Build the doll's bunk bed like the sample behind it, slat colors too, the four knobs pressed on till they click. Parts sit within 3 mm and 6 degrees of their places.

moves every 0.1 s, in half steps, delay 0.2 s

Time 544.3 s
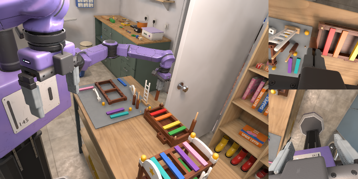C532 R463566335500600500456500410094e398536289 L557649492496600503552505414007e476593503

L520502498e514506492
L521502496497502498500e517504491
L520500498498502499500e518502489
L525500505499502497500e517496491
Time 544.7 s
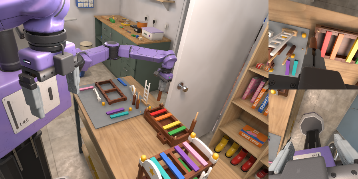C532 R463566335500600500456500410094e398536289 L561650491498600502552503414007e479595502

L532504509498500496500e521488484
Re500502500 L531504511498500496500e522454483
L518500508498500496500e514458487
L508496507
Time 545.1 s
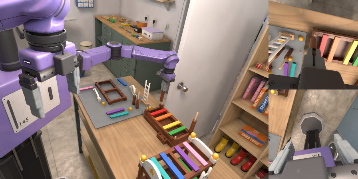C532 R463566335500600500456500410094e398536289 L566651492499600500551501414007e482594500

hold
hold
hold
L499504502
